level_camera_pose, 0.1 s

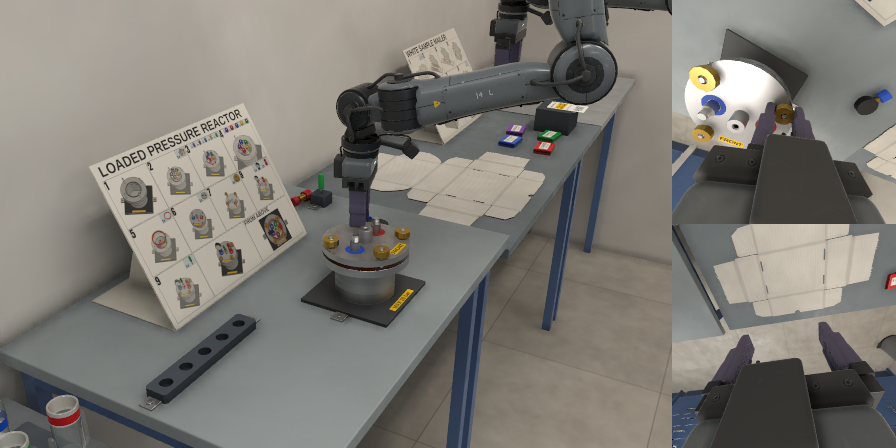R 403 411 1703, 0 100 0, 46 0 89, 94. L 49 566 1220, 0 100 0, 20 0 98, 27. Base. Camera 1510, 0 43 90, 100 -1 0
R601603676500600500546500589094 L512641555500600500520500598027 B500500500

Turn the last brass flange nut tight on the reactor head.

L511641555500600500565500576000
